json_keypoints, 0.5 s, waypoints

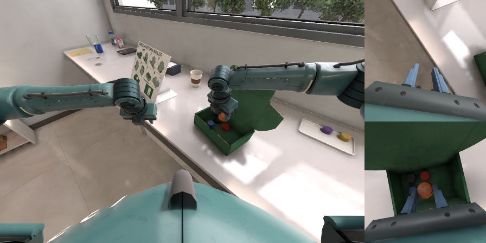R 506 -182 957, 22 -33 -92, -84 -55 0, 36. L 464 151 964, 43 6 -90, 2 -100 -5, 34. Base. Head 0 46. Camera 111 0 1324, 70 0 -72, 0 -100 0
{"right": {"points": [479.8, -141.9, 1067.1, 529.7, -166.1, 957.1, 482.9, -196.9, 956.9]}, "left": {"points": [412.6, 144.0, 1072.0, 464.8, 123.8, 962.5, 463.5, 177.8, 965.3]}, "base": [0.0, 0.0, 0.000], "head": [0.001, 0.800]}

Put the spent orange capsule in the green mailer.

{"right": {"points": [480.5, -143.0, 1032.7, 527.2, -169.0, 922.6, 487.2, -195.5, 922.4]}, "left": {"points": [412.2, 144.0, 1072.2, 464.4, 123.9, 962.6, 463.1, 177.8, 965.4]}, "base": [0.1, 0.1, 0.000]}
